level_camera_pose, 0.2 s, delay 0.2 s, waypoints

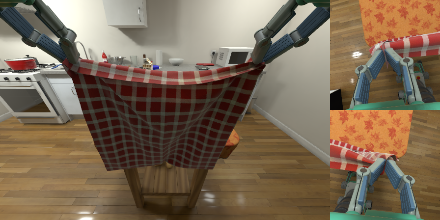R 176 20 220, 0 81 59, 100 0 0, 3. L -175 20 220, 0 81 59, 100 0 0, 3. Base. Head 0 32. Camera 1255, 0 53 85, 100 0 0
R544505305500581559600500500003 L456505305500581559600500500003 B500500500 E500500

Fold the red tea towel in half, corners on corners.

R544508305500582558600500500000 L456508305500581558600500500000 B501500500 E501500
